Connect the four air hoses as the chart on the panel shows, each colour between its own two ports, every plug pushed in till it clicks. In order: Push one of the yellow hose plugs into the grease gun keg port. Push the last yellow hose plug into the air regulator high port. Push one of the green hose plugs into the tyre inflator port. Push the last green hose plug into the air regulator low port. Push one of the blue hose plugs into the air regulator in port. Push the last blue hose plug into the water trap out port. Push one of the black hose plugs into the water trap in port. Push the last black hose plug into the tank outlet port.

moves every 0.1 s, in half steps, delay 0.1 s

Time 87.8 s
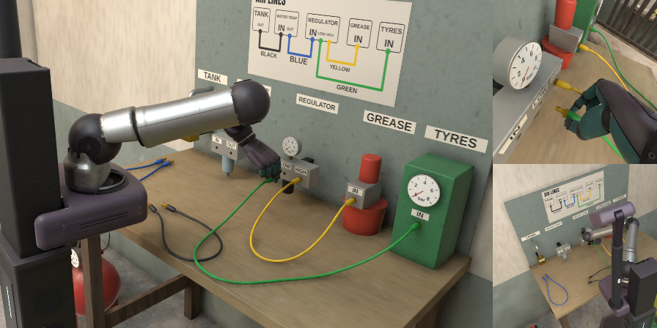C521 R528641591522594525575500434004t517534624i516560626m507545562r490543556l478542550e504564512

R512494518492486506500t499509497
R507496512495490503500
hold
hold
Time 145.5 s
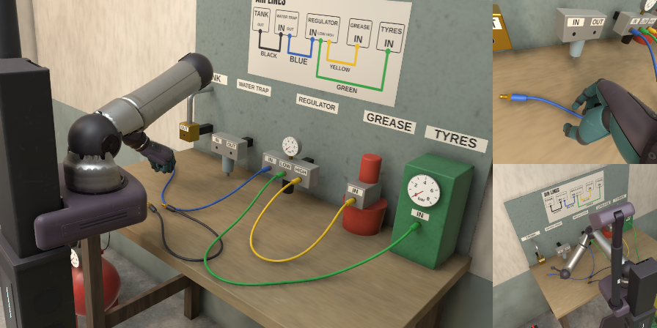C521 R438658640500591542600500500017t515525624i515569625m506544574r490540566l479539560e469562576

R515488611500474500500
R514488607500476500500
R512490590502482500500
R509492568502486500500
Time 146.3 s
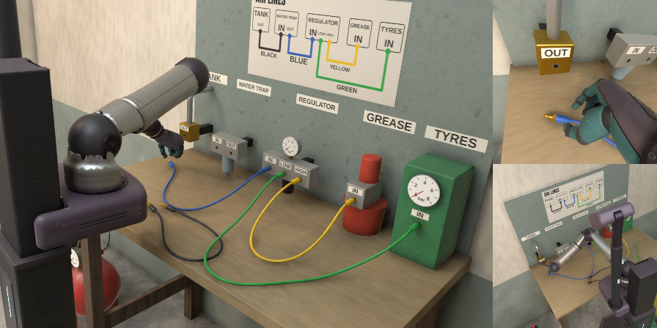C521 R441656667491591541598500520016t515525624i515569625m506544574r490540566l479539560e467565579

hold
hold
hold
hold
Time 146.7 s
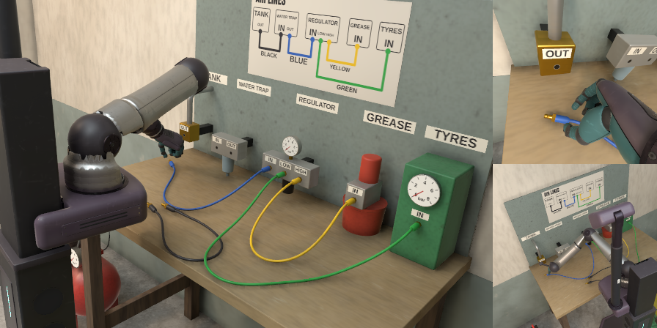C521 R441656668491591541598500520016t515525624i515569625m506544574r490540566l479539560e467565579

hold
hold
hold
hold
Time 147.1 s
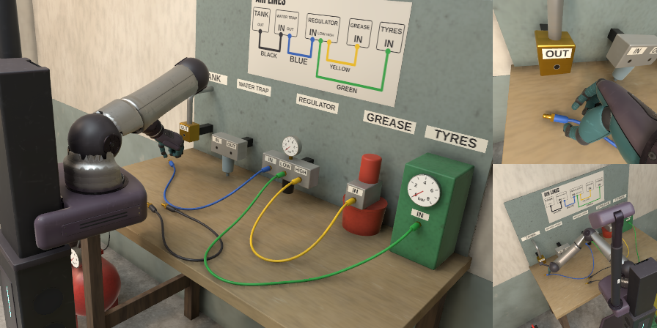C521 R441656668491591541598500520016t515525624i515569625m506544574r490540566l479539560e467565579

hold
hold
hold
hold
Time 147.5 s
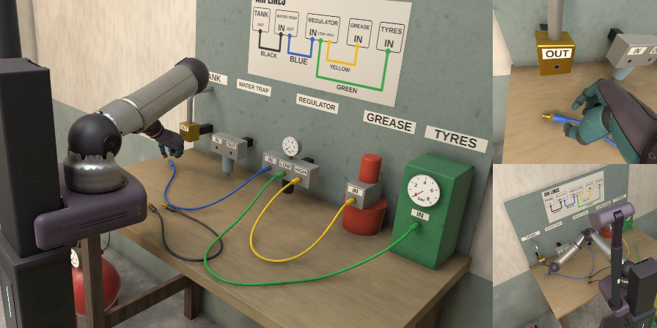C521 R441656668491591541598500520016t515525624i515569625m506544574r490540566l479539560e467565579

hold
hold
hold
hold
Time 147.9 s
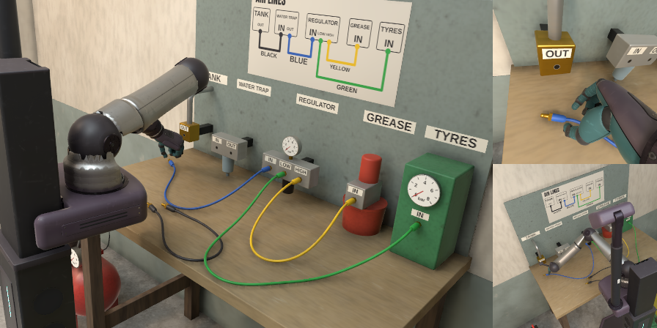C521 R441656668492591541598500520016t515525624i515569625m506544574r490540566l479539560e467565579

hold
hold
hold
hold
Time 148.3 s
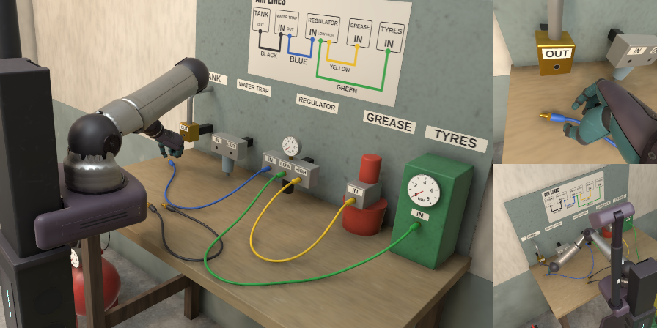C521 R441656668492591541598500520016t515525624i515569625m506544574r490540566l479539560e467565579

hold
hold
R500506506500490500500
R502512517500478500500
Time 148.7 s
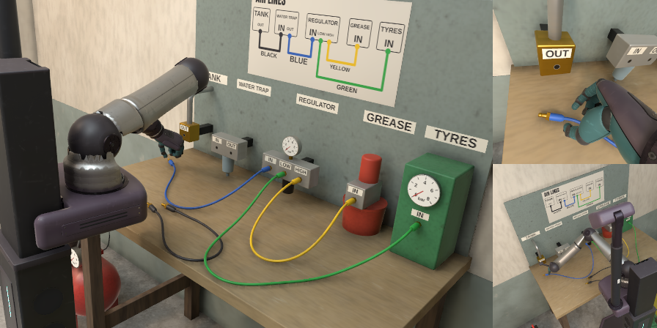C521 R441656668491591541598500520016t515525624i515569625m506544574r490540566l479539560e467565579

R504518524500466500500e520518493
R504520526500464500500e523520491
R500524523502472500500
R497526522
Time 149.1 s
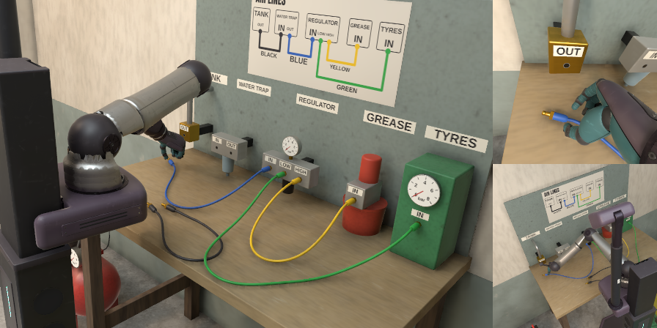C521 R441659671485591539593500536016t515525624i515569625m506544574r490540566l479539560e470568578

R496528517502492500500
R494530515
R495526511
R496520507
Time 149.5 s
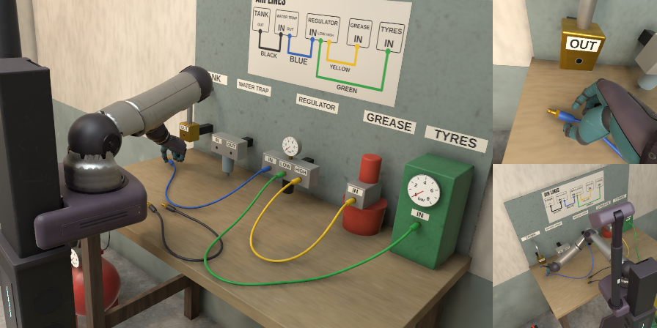C521 R441663674483591539592500540016t515525624i515569625m506544574r490540566l479539560e469571580

R497512503
hold
hold
Rt500501500
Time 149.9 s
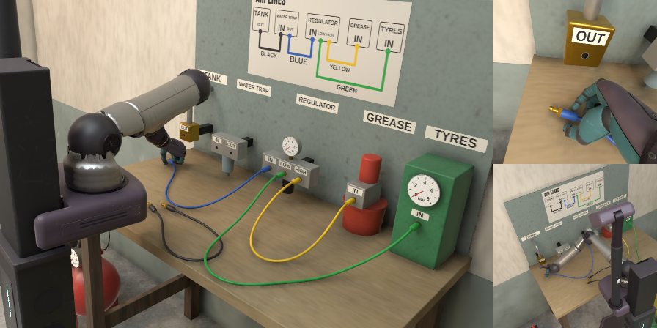C521 R440666676482590539591500541016t515525624i515569625m506544574r490540566l479539560e468573581

Rt500505499i500495499m500500499r500500499l500500499
Rt500508498i501492498m500500497r500500497l500500497
hold
Rt499504500i500497500m500500497r500500497l501500497
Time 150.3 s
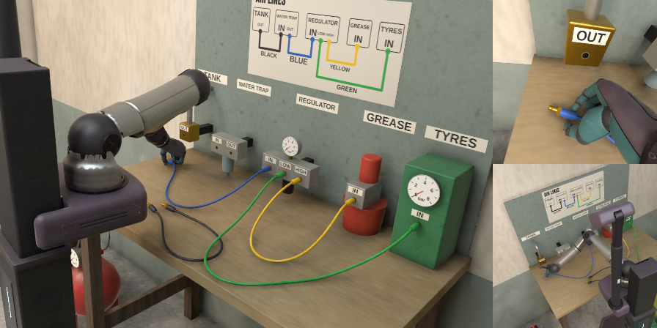C521 R440666676482590539591501541011t516528624i516565624m507544573r490540565l479539559e468573581

Rt499493502i499506502m500500502r500500502l500500502
Rt499491502r500500502l500500502
Rt498490502i499506501
Rt498492501m500500502r500500501l500500501
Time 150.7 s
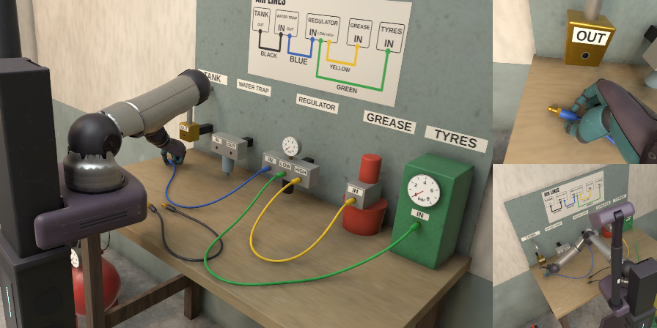C521 R440666676482590539591500541011t516528624i515565625m507544573r490540565l478539558e468573581

Ri499503500
Ri500503500
hold
Rt498496500
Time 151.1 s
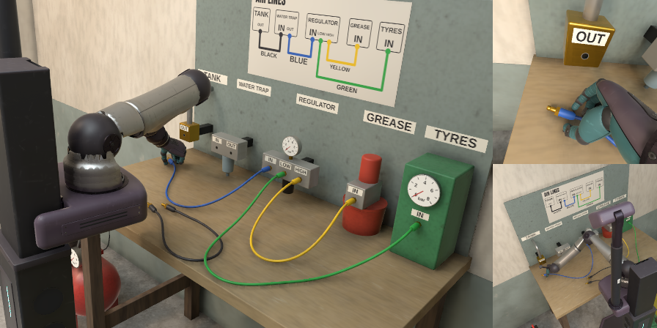C521 R440666676482590539591500540017t516524625i515569625m507544575r490540566l478539559e468573581

Ri500499500
hold
hold
Rt498498500i500498500
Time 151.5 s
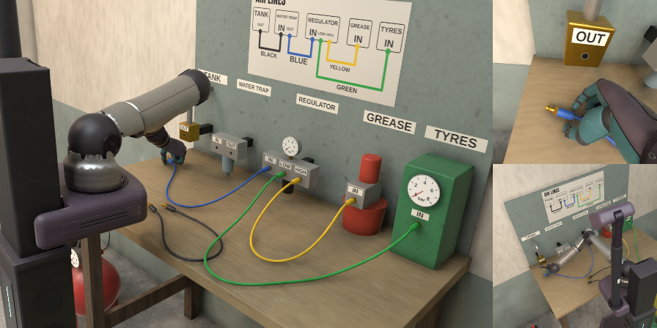C521 R440666676482590539591500540019t515523624i515570625m507544575r490540566l478539559e468573581

Rt497499500
hold
Ri499498500
Rt497500500
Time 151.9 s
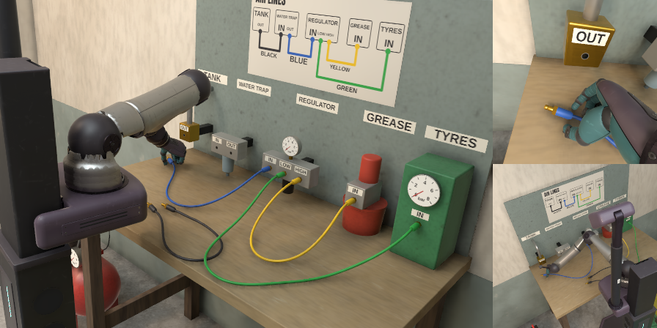C521 R440666676482590539591500540018t515523624i515568625m507544575r490540566l478539559e468573581

hold
hold
Rt498501501
hold
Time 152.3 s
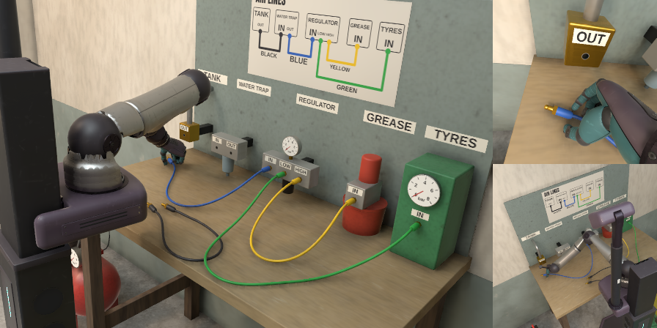C521 R440666676483590539591500541017t515524624i515568626m507544575r490540566l478539559e468573581

Rt498501500i500499500
Rt498503500i500498500
Rt500506499i501496499m500500499l501500500
Rt501512498i502491498m500500497r500500498l501500499
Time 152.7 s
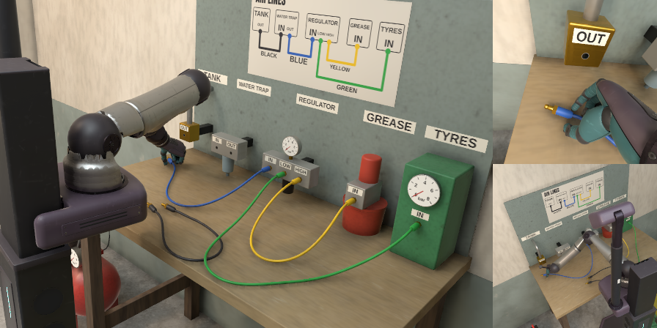C521 R440666676482590539591501541014t515526625i515566625m507544574r490540566l478539559e468573581

Rt501517495i502486496r500500497l501500497
Rm500500497r500500497
Rt499494501i499506502m499500502r500500502l500500502
Rt499492502i499508502r500500502l500500502
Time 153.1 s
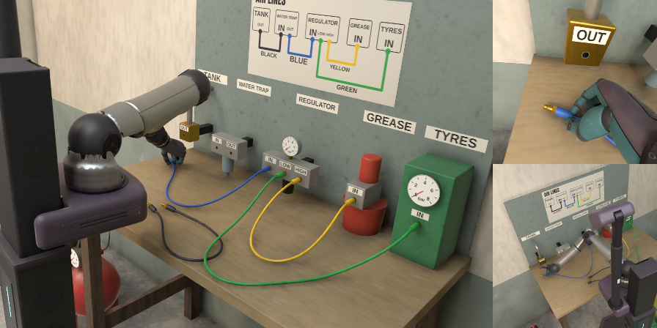C521 R440666676482591539591500541001t516535623i516559624m507544572r490540564l479539557e468574581

Rt499491502i499508502r500500502
Rt499493502i499506502m500500501r500500501l500500501
Ri499505501
Rt498496501
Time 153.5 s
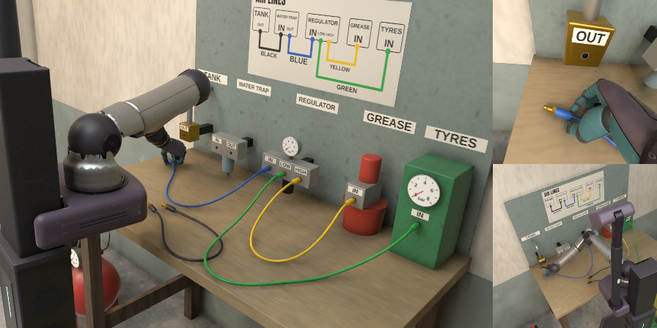C521 R440666676483590539591500541011t516528625i515564626m506544574r490540566l479539559e468573581

hold
Ri499502500
Ri499501500
Rt498498500
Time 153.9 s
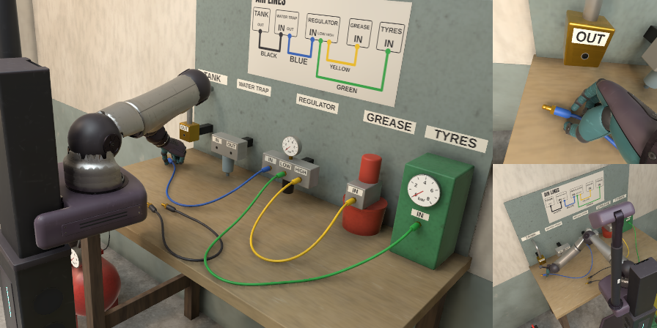C521 R440666676482590539591500540012t515528625i515567626m506544574r490540566l478539560e468573581

Ri499500500
Rt498499500
Ri499499500
hold
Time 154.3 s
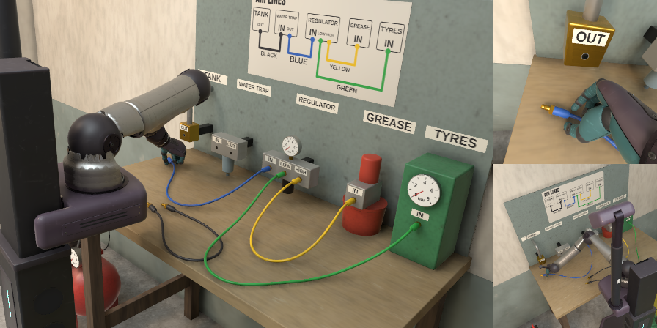C521 R440666676483590539591500540013t515528625i515566626m506544574r490540566l478539560e468573581

Rt498500500i500499500
Ri500498500
Rt498501499
Ri500498499
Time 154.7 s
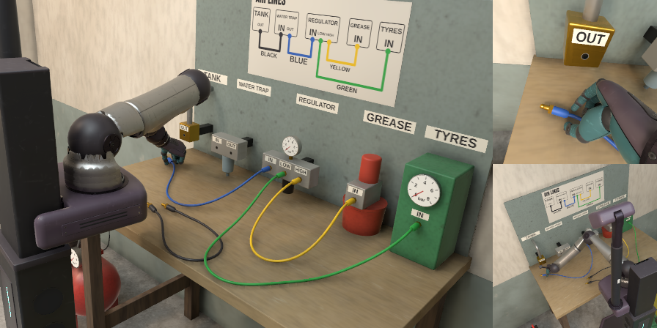C521 R440666676483590539591500540012t515528625i515566626m506544574r490540566l478539560e468573581

Ri500497499
Rt499501500
Rt500501500i500498499
Rt501504499i501495498m500500499r500500498l501500499
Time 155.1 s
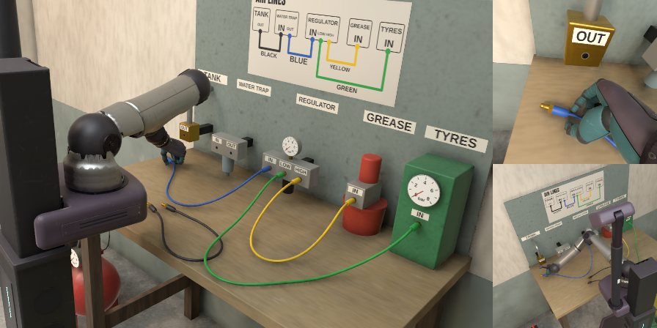C521 R440666676482590539591500541009t514529624i515563625m506544574r490540566l478539560e468573581

Rt501500500i500501500m500500501r500500499l501500500
Rt500503500i500499501m500500501r500500501
Rt500502501r500500501
Rt500503501i500497501
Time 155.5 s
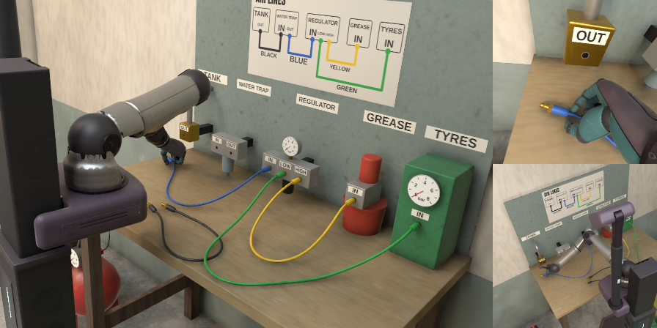C521 R440666676482591539591500541007t515531624i516562625m506543575r490540566l479539559e468573581

Rt499504500i500496500
Rt500505500i501495500m500500499
Rt500506500i501494500
Rt499506500i500495500
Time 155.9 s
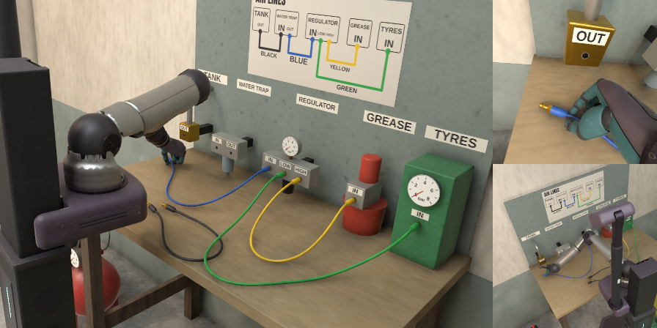C521 R440666676482590539591501541001t516534625i516557626m506544574r490540566l479539560e468573581

Rt499506500i500494500
Rt499508499i501494499
Rt499509499i501493499
Rt499511498i501493498
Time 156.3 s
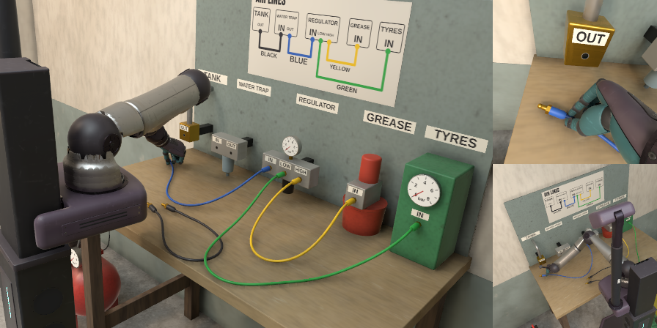C521 R440666676482590539591501541000t516535626i516554626m506543574r490540566l479539560e468573581

Rt499511497
Rt501520493i503484494m500500498r500500497l500500498
Rt502528489i505476490m500500497
Rt502531487i505475488m500500497r500500497l501500497
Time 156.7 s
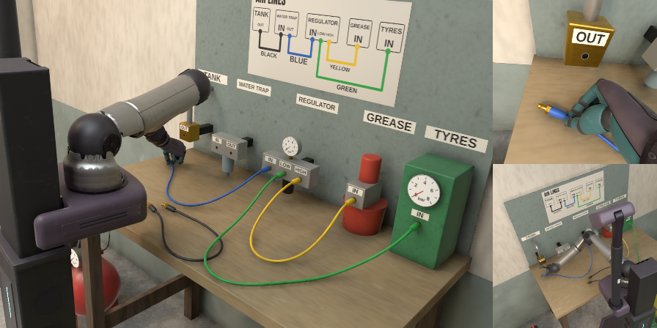C521 R440666676482590539591501541000t516535626i517552626m506544573r490540565l479539559e468573581

Rt501532488i504474488m500500497r500500497l501500497
Rm500500497r500500497
Rm500500497r500500497l500500498
Rm500500497r500500497l500500498
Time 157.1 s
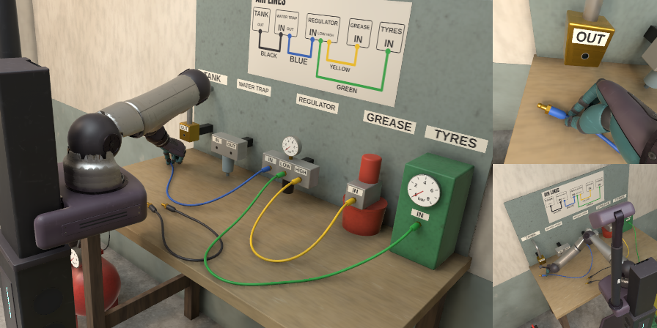C521 R440666676482590539591501541000t516536626i517552626m506544569r490540561l479539555e468573581

Rt502531487m500500497l500500498
Rt501529489i504476489
Rt500515494i501490495m500500502r500500502l500500502
Rt499496498i499508499m500500506r500501505l500500504
Rt499487499i499514499m500500506
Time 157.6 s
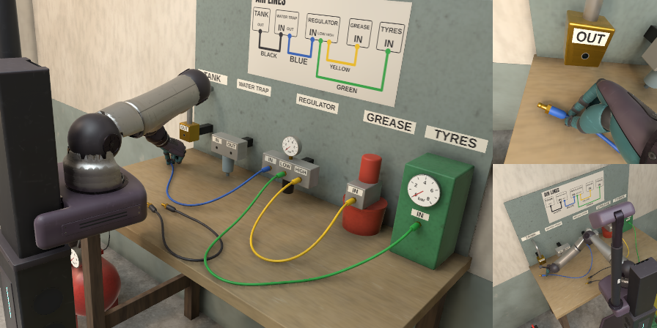C521 R440666676482590539591501541000t516537626i516554626m506544566r490540559l479539554e468573581

Rt499486499i499514499m500500505r500501503
Rt498486499r500500502l500500502
Rt498489499i499503500m500500502r500500502
Rl500500502
